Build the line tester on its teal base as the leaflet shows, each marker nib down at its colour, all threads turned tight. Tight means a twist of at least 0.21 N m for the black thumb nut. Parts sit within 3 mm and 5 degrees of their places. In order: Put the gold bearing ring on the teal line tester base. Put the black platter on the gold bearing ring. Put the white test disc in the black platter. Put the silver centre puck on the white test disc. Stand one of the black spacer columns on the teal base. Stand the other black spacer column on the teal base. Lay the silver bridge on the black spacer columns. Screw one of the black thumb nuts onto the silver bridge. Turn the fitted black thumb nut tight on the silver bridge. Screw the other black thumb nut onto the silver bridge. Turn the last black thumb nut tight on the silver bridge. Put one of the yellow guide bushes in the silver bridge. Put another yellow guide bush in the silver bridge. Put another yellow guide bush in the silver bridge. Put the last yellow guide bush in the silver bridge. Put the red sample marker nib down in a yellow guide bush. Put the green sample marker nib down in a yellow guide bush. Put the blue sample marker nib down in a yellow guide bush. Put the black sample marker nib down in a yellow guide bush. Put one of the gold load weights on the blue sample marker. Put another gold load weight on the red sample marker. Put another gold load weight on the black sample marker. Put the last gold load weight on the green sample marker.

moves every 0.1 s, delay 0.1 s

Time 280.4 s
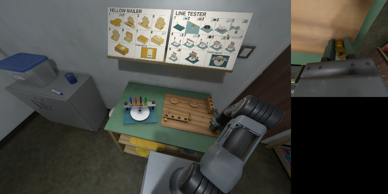C548 R633689339500600500599500512027e594574300

hold
R500500500500500500497
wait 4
R500492500
R499483500
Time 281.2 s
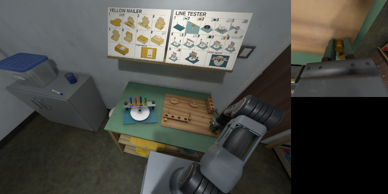C548 R633689339500600500599500512024e594574300

R497471501
R492464502500498501500
R481465505500496500500
R468473508500494500500
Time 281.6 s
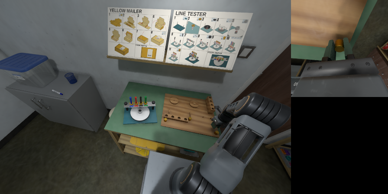C548 R631678339500600500599500513024e590567297

R458482512500493500500
R452487513500492501500
R450489513500491500500
R449489514500491500500
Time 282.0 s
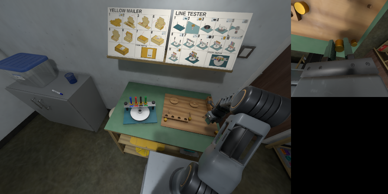C548 R615669344500600500597500523024e580559296

R449489514500491500500
R450489514500491501500
R449489514500491501500
R449489514500491501500
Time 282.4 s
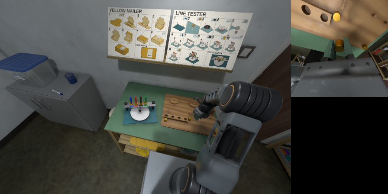C548 R594664349501600500593499536024e568553296

R449489514500491500500
R450489514500491500500
R450489514500491501500
R450489514500491501500
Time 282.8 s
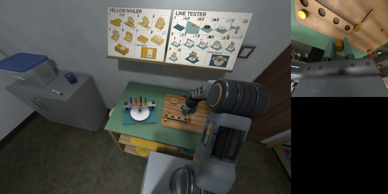C548 R572660355501600500588499547024e558551296

R450489514500491500500
R450489514500491500500
R450489514500491501500
R450489514500491501500
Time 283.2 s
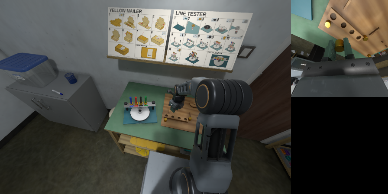C548 R551655361501600500581499559024e548550297

R450489514500491500500
R450490514500491500500
R450489514500491501500
R450489514500491501500
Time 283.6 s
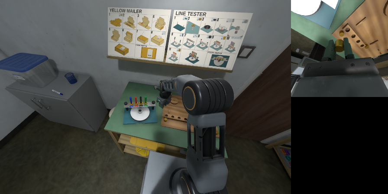C548 R530651367501600500572499569024e540552299

R450489514500491500500
R449489514500491500500
R449489514500491501500
R450489514500491501500
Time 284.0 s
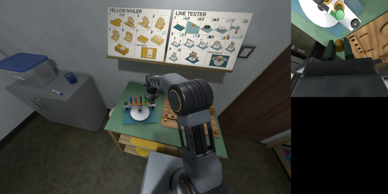C548 R508646373501600500563500578024e531557302

R450490514500491500500
R450489514500490500500
R451490513500491501500
R455490512501492501500
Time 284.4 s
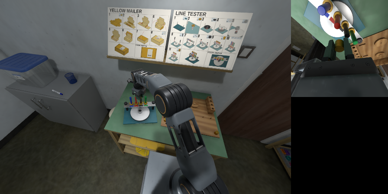C548 R487642379501600500552500586024e521565307

R466493509501494501500
R478495506500496500500
R490497503500498500500
hold
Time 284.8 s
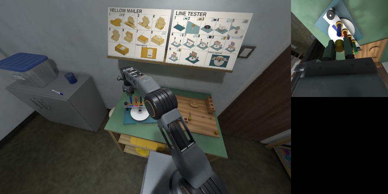C548 R472638383501600500544500590024e513575310

hold
hold
hold
R500502501
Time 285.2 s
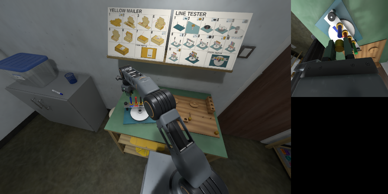C548 R471638383500600500543500590024e513576311

R500505501
R500509501
R500512500
R500513500
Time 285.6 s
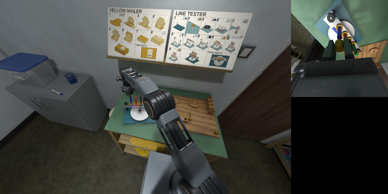C548 R471641384500600500543500590024e513577311

R500512500
R500509500
R500507500
R500505500
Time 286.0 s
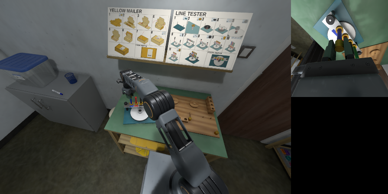C548 R471646384500600500543500590024e512578312

R500503500
R500501500
hold
R500500500
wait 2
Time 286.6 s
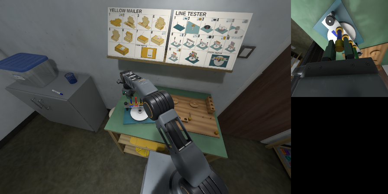C548 R471647384500600500543500590024e512579312

R500502500
R501504500
R502504499
R502504498
hold
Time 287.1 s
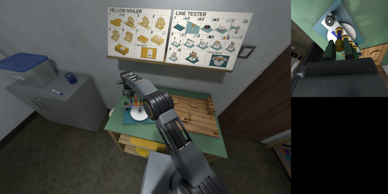C548 R471648384500600500543500590024e512579312

R501502500
hold
hold
hold
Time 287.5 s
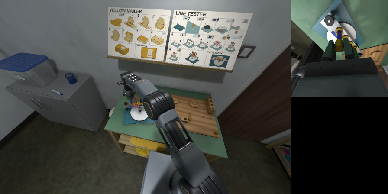C548 R472649383500600500543500590024e512579312

R500500499500500500512
hold
hold
hold
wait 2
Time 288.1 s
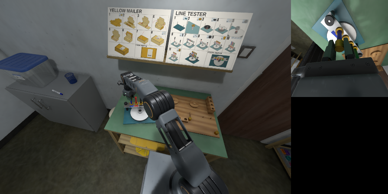C548 R472649383500600500543500590024e512578312

hold
hold
hold
hold
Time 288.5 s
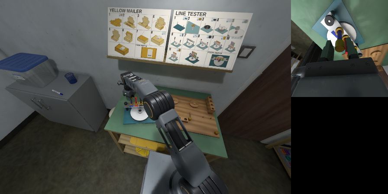C548 R472649383500600500543500590036e512578312

hold
hold
R500492500
R501484500
R505475499
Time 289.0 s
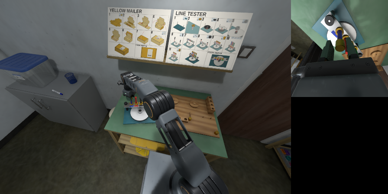C548 R472648383500600500543500590036e512578312

R513474496500500500503
R526484491
R539497487
R546508485
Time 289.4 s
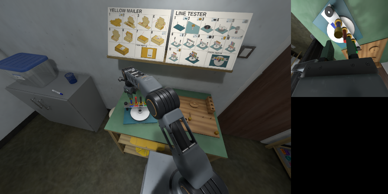C548 R477639381500600500543500590036e516570309

R550512484
R550513483
R550512483500499500500
R550513484
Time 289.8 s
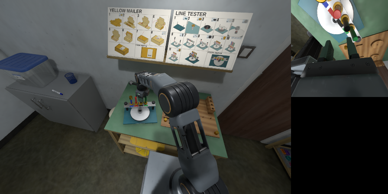C548 R497644375500600500543500590039e526559303

R550513484
R550513483
R550513483
R550513484
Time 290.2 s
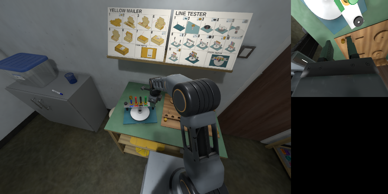C548 R518649368500600500542500591039e535553299

R550513484
R549513484
R550513483
R550513483500499500500
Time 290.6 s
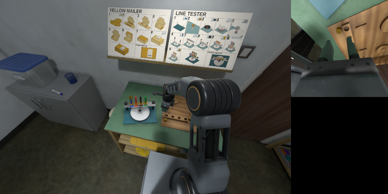C548 R539655361500600500542500591039e544550297

R550513484
R550513484
R550513484
R549513483
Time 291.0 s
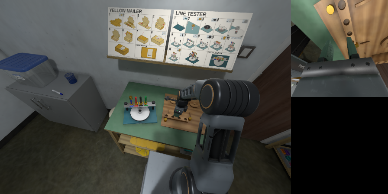C548 R561661354500600500541500591039e553550296

R549514483
R550514484
R550513485
R550513484500499499500
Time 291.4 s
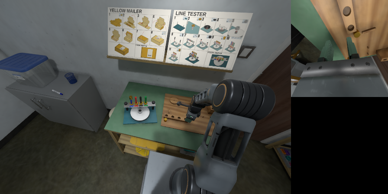C548 R581666346500600500541500591039e563551296

R550513484
R550513484
R550513484500500500500
R549513484
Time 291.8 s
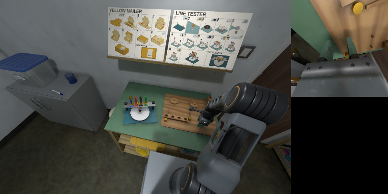C548 R603672339500600500540500592039e575555295

R550513484
R549513485
R545512486
R533509489
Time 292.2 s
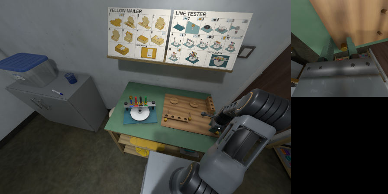C548 R623678332500600500540500592039e587562294

R522506493
R510503497
hold
hold
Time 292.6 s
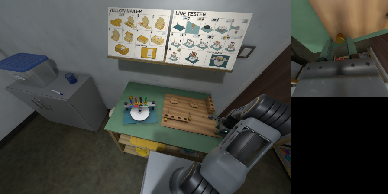C548 R634680329500600500540500592039e593566293

hold
R500499500500499500500
hold
R500500500
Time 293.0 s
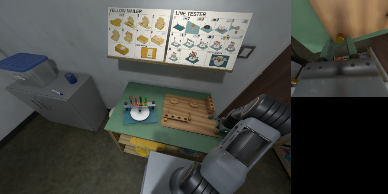C548 R634680329500600500540500592039e593566293

hold
R500501500
R500504500
R501509500
R501515500
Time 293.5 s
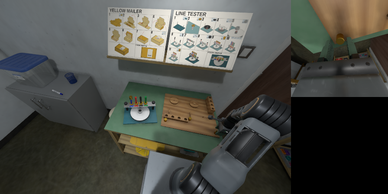C548 R634681329500600500539500592039e593566293

R501517500
R500515500
R500510500
R500505500
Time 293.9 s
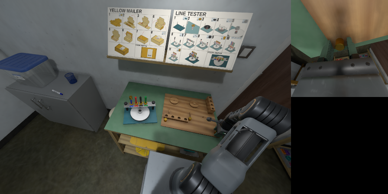C548 R634688329500600500539500592039e595570295

hold
hold
R500500500500500500497
hold
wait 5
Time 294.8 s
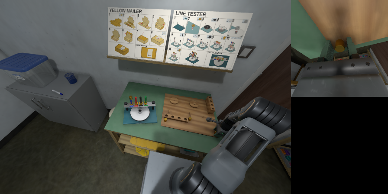C548 R634689329500600500539500592039e596571295

R500500500500500500497
hold
R500500500500500500497
hold
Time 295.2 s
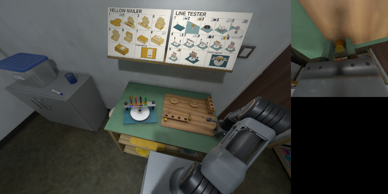C548 R634689329500600500539500592033e596571295

R500500500500500500497
hold
R500500500500500500497
hold
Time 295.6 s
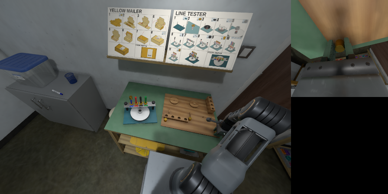C548 R634689329500600500539500592027e596571295

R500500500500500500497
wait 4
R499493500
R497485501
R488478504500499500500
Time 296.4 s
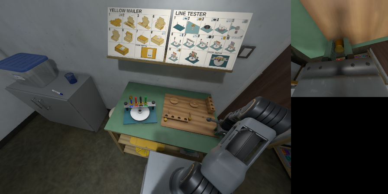C548 R634687329500600500539500592024e595571295

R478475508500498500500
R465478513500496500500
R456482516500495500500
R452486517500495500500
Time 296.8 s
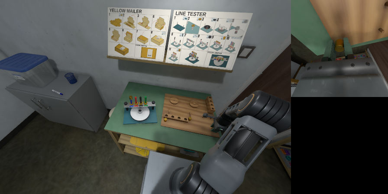C548 R623678333500600500535500593025e588563294

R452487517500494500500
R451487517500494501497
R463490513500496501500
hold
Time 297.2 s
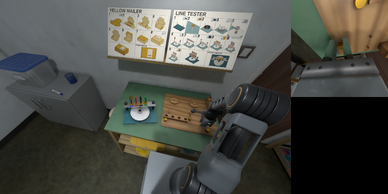C548 R603672340501600500528500596021e576556296

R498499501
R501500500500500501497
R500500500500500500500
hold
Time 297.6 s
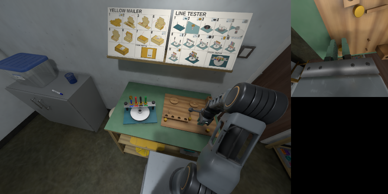C548 R601671341500600500527500596015e574555296

hold
R505501498500499500500
R511503496
R521507493500498500497
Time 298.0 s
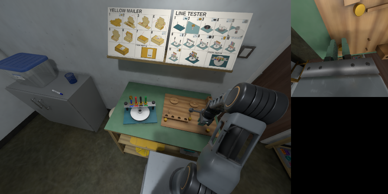C548 R602672340500600500527500596015e574555296

R529510490500496500523
R533511488500495500500
R532510488500496500500
R524507491500497500500
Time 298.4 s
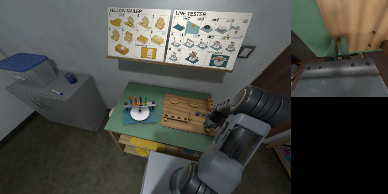C548 R614676336500600500521500598012e580559296

R516504494500498500500
R507502497
hold
hold
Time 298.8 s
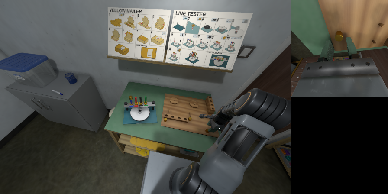C548 R620677334500600500519500598038e585561295

hold
hold
R500504500
R500509500
R499514499
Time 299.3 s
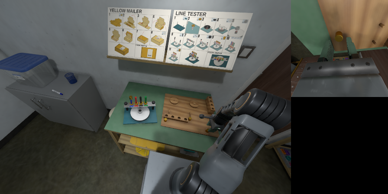C548 R620679334500600500519500598038e585561295

R499517498
R499518498
R500516500
R500513500
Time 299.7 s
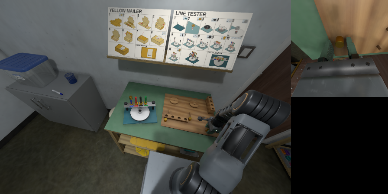C548 R619686333500600500519500598038e587565297

R500509500
hold
R500501500
R500500500500499500497
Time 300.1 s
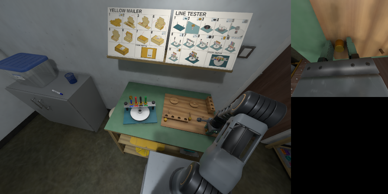C548 R619689334500600500519500598038e589568299

hold
hold
hold
R500500500500500500497
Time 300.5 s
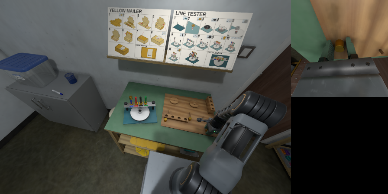C548 R619689334500600500518500598035e589568299

hold
R500500500500500500497
hold
R500500500500500500497
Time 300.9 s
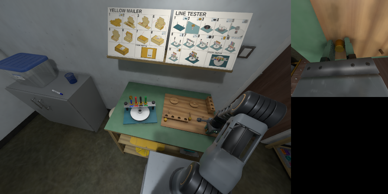C548 R619689334500600500518500598029e589568299

hold
R500500500500500500497
hold
R500500500500500500497
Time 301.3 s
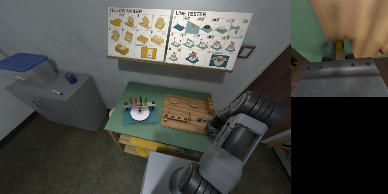C548 R619689334500600500518500598024e589568299

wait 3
R499493500
R497485501
R487477505
R476473509500498500500
R463475514500497500500
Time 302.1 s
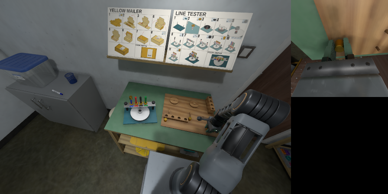C548 R617683334500600500518500598024e586564298

R454481516500496500500
R449484517500496500500
R449485518500496500500
R449484519500496500500
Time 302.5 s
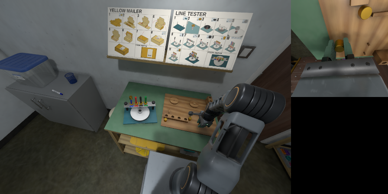C548 R599674341501600500513500599024e574556297

R449485519500496501500
R448484518500496501500
R449484518500496500500
R449484519500496500500
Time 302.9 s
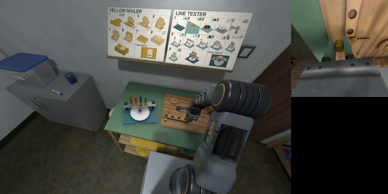C548 R578668349500600500507500600024e561552297

R449485519500496501500
R449485519500496501500
R449484519500496501500
R449484519500496500500
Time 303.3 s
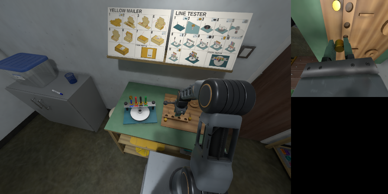C548 R556661356501600500502500600024e551551298

R449485519500496500500
R449485519500496501500
R449484519500496501500
R449484518500496500500
